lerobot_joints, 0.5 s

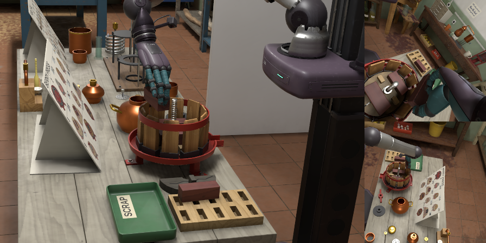R joints 45 57 57 95 -12 57 -105, 493 42 229, 7 0 -100, -35 94 -2, 54, tips 18 1 124, 20 32 78, 3 109 125, -13 114 119, -30 108 100. Torso joints 772. Base. Camera 832 1543 799, -25 -89 -39, -97 24 6
{"j1.pos": 45.3, "j2.pos": 57.3, "j3.pos": 56.8, "j4.pos": 94.8, "j5.pos": -12.4, "j6.pos": 57.5, "j7.pos": -105.0, "grip.pos": 57, "thumb_x.pos": 18.4, "thumb_y.pos": 1.1, "thumb_z.pos": 124.2, "index_x.pos": 19.6, "index_y.pos": 32.1, "index_z.pos": 78.3, "middle_x.pos": 2.9, "middle_y.pos": 108.9, "middle_z.pos": 125.4, "ring_x.pos": -13.1, "ring_y.pos": 114.0, "ring_z.pos": 119.2, "little_x.pos": -30.0, "little_y.pos": 108.0, "little_z.pos": 100.0, "t1.pos": 772.3, "forward.pos": 0.0, "left.pos": 0.0, "turn_left.pos": 0.0}

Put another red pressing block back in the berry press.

{"j1.pos": 65.5, "j2.pos": 47.7, "j3.pos": 60.7, "j4.pos": 115.9, "j5.pos": -7.4, "j6.pos": 46.1, "j7.pos": -104.5, "grip.pos": 42, "thumb_x.pos": 17.3, "thumb_y.pos": 26.8, "thumb_z.pos": 122.8, "index_x.pos": 19.6, "index_y.pos": 31.8, "index_z.pos": 79.0, "middle_x.pos": 4.3, "middle_y.pos": 84.3, "middle_z.pos": 126.8, "ring_x.pos": -13.2, "ring_y.pos": 114.2, "ring_z.pos": 118.9, "little_x.pos": -30.0, "little_y.pos": 107.9, "little_z.pos": 100.0, "t1.pos": 772.3, "forward.pos": 0.1, "left.pos": 0.0, "turn_left.pos": 0.0}
